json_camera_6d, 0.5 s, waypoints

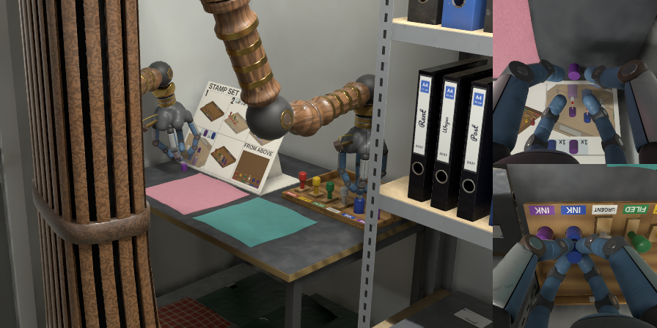R 319 64 2066, -3 94 34, 5 -33 94, 13, tips 0 -16 179, 15 0 179, 0 17 179, -18 0 178. L -219 -41 2431, 18 85 49, -98 15 12, 45, tips 0 32 179, 32 0 179, 0 -32 179, -32 0 179. Base. Camera 841, 1 -94 -33
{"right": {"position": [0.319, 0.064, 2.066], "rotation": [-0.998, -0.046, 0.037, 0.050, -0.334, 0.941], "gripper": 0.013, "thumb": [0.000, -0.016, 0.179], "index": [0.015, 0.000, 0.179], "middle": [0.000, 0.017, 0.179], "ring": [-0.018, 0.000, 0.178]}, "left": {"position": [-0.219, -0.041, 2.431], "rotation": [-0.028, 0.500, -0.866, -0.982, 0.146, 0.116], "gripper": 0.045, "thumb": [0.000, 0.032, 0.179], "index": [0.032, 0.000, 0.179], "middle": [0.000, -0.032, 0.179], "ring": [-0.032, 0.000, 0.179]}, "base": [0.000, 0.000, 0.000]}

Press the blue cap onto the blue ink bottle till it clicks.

{"right": {"position": [0.319, 0.075, 2.069], "rotation": [-0.998, -0.044, 0.035, 0.048, -0.331, 0.942], "gripper": 0.000, "thumb": [0.000, 0.001, 0.169], "index": [-0.008, 0.000, 0.164], "middle": [0.000, -0.008, 0.164], "ring": [0.004, -0.001, 0.165]}, "left": {"position": [-0.219, -0.041, 2.430], "rotation": [-0.028, 0.495, -0.868, -0.983, 0.147, 0.115], "gripper": 0.044, "thumb": [0.000, 0.032, 0.179], "index": [0.032, 0.000, 0.179], "middle": [0.000, -0.032, 0.179], "ring": [-0.032, 0.000, 0.179]}, "base": [0.000, 0.000, 0.000]}
